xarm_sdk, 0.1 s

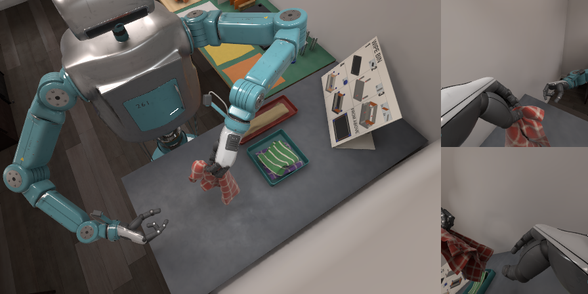R 477 -172 973, -15 98 -16, 99 15 1, 17, tips 15 24 124, 15 69 125, 7 43 74. L 475 39 1152, -20 -42 -89, -87 49 -3, 0, tips 16 -41 123, 21 -55 125, 5 -54 124. Base. Camera 719 -42 1781, -40 19 -90, 52 86 -5
right.set_servo_cartesian([477.2, -171.8, 973.3, 177.5, -80.9, 101.1])
right.set_gripper_position(150)
right.move_thumb(15.0, 24.3, 124.2)
right.move_index(15.4, 69.5, 125.3)
right.move_middle(6.6, 43.1, 74.0)
left.set_servo_cartesian([475.0, 38.8, 1151.5, -177.7, -27.6, -120.1])
left.set_gripper_position(0)
left.move_thumb(15.9, -41.2, 122.6)
left.move_index(21.3, -54.8, 124.7)
left.move_middle(4.5, -53.7, 123.8)
base.move(0.0, 0.0, 0.0)

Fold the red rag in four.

right.set_servo_cartesian([476.6, -169.1, 974.4, 177.9, -82.0, 100.6])
right.move_thumb(15.7, 23.7, 124.2)
right.move_index(15.3, 69.6, 125.3)
left.set_servo_cartesian([466.3, 26.0, 1154.4, -178.0, -28.0, -120.0])
left.move_thumb(18.4, -61.6, 113.5)
left.move_index(19.6, -39.4, 117.5)
left.move_middle(4.5, -47.7, 120.8)
base.move(-0.1, 0.0, 0.0)
